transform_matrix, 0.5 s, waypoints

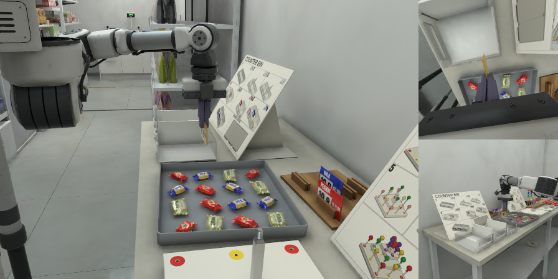R 613 107 978, 1 -1 -100, 96 -28 1, 1. Base. Camera 228 -662 1247, 44 83 -35, 89 -46 2
matrix: 0.276 0.961 0.006 0.613 0.961 -0.276 -0.007 0.107 -0.005 0.008 -1.000 0.978; gripper: 0.001
base: 0.000 0.000 0.000

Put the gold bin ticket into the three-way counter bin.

matrix: 0.294 0.956 0.003 0.524 0.956 -0.294 0.000 0.228 0.000 0.003 -1.000 0.983; gripper: 0.000
